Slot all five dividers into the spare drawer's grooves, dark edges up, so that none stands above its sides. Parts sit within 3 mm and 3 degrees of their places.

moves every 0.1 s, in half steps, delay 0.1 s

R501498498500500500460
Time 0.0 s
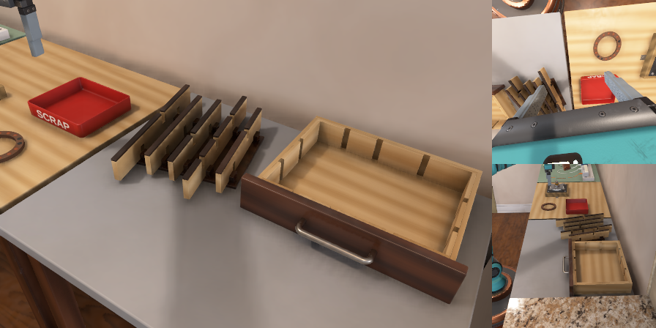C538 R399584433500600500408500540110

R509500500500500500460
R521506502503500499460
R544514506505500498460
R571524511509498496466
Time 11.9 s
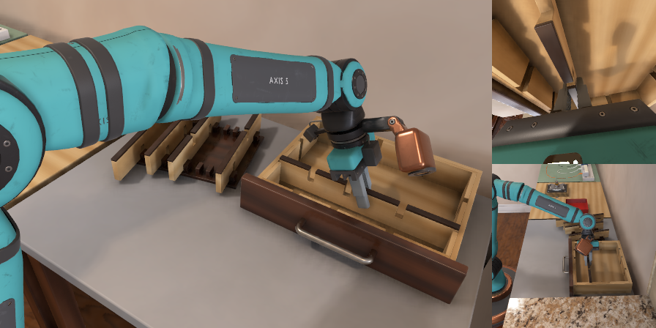C538 R560641398536591477553500585012

hold
R498502499
hold
R498498499
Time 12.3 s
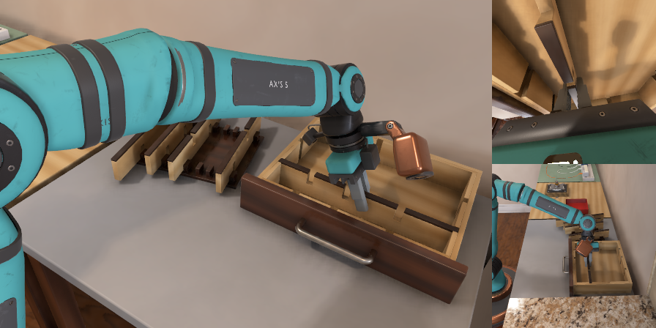C538 R560642398536591477553500585012

hold
hold
R498498499500500500524
hold
hold
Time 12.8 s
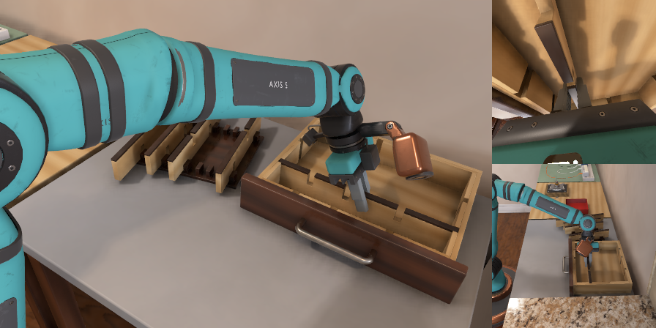C538 R560642398536590477553500585030

hold
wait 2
R496482498
R496466498
R498440499
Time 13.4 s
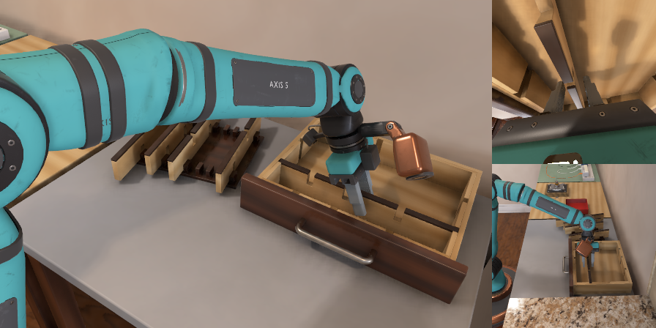C538 R560641398536590477553500585036

R495418502500498500500
R482398513500484500500
R463390529500468500500
R438408548501444498500
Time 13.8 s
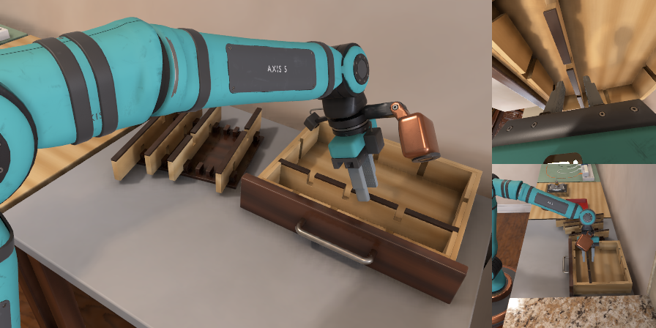C538 R558627400537591480547500588036

R418434566501426498500
R403462579501414498500
R397480585500408500500
R392492587500404500500
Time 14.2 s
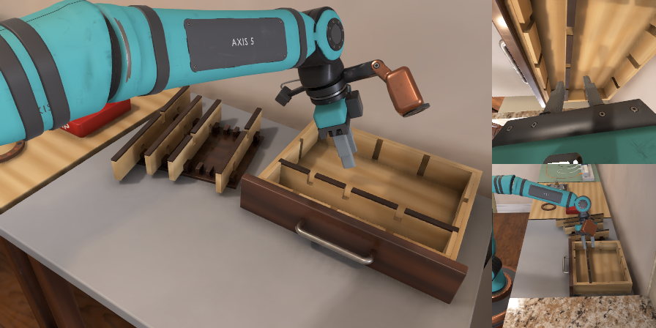C538 R547619410543590494513500599036

R391496589502404501500
R389498588502404501500
R388498587502404501500
R386500586502404501500
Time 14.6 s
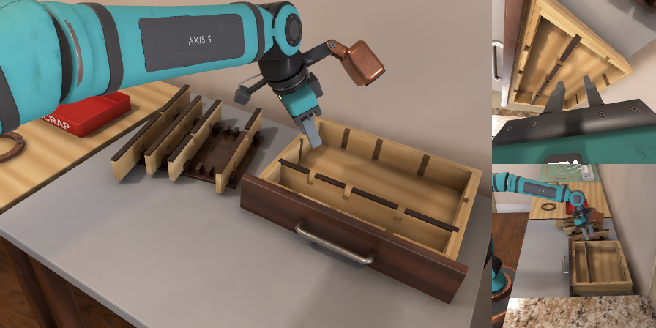C538 R530618424540591515462501593036

R386502586502404501500
R388508583504406502500
R393516576504412502500
R411528563504426502500
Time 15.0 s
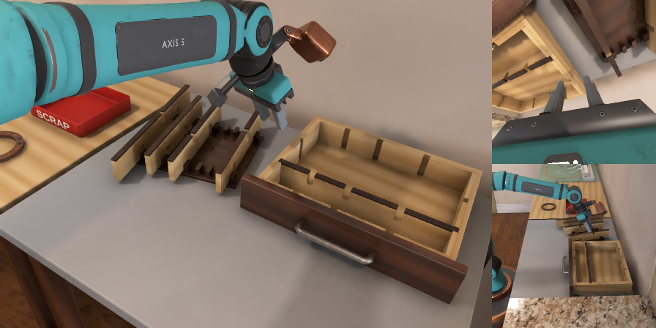C538 R513619437527591532422501562036

R431536549502442501500
R454538531502462501500
R474534516502478501500
R486526506
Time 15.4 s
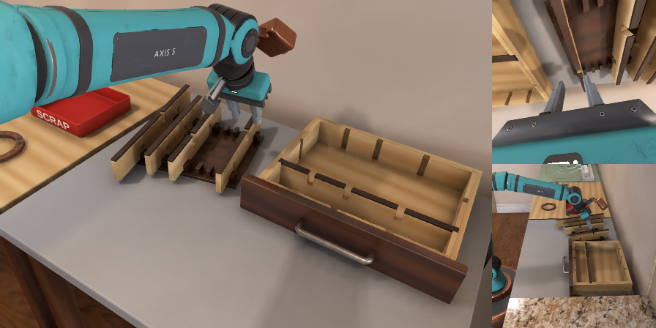C538 R503625445516591539407501536036

R493518501
R496512500
hold
hold
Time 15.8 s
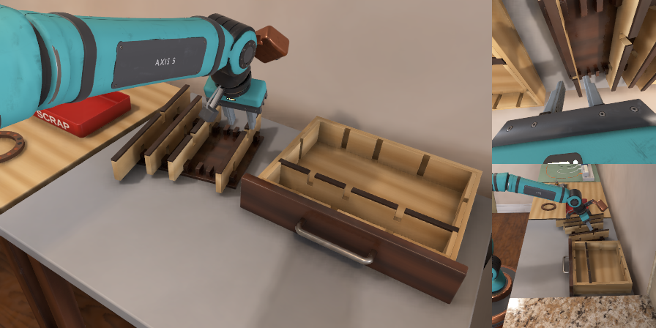C538 R501628445514590540406500533036

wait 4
R501498498
hold
hold
hold
R501508498
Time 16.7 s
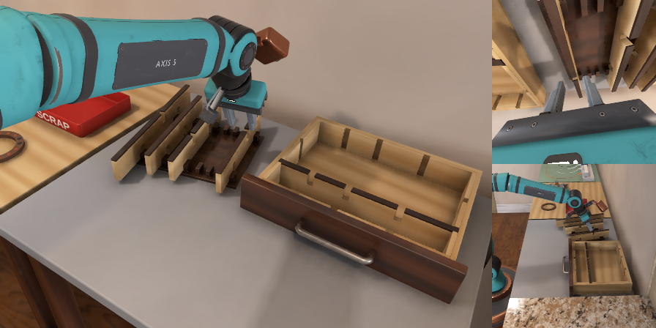C538 R502628446514590540406500533036

R501522498
R498542499
R498556499
R498558499
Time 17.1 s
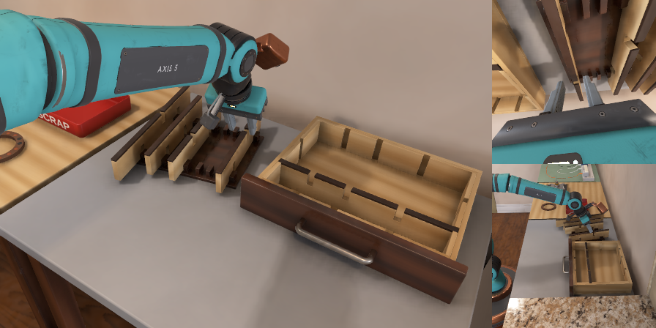C538 R502635446514590540406500533036

R499550497
R499540497
R497530496
R498518499
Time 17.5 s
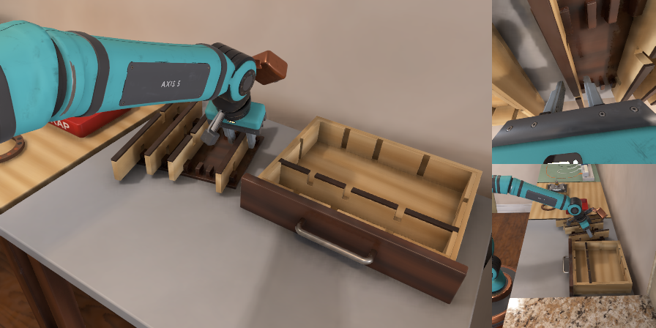C538 R502642446514590540406500533036

hold
hold
R499500497500500500464
hold
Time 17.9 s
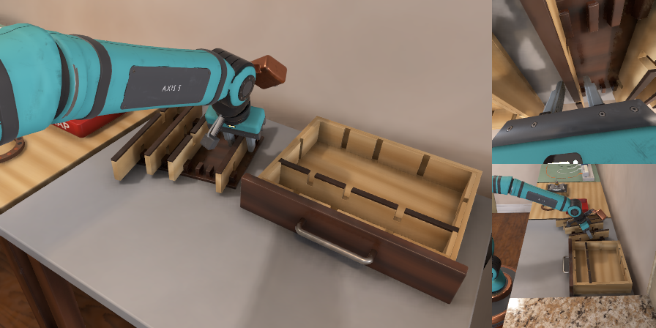C538 R502643446514590540406500533031

hold
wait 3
R498486499
R498470499
R498444499
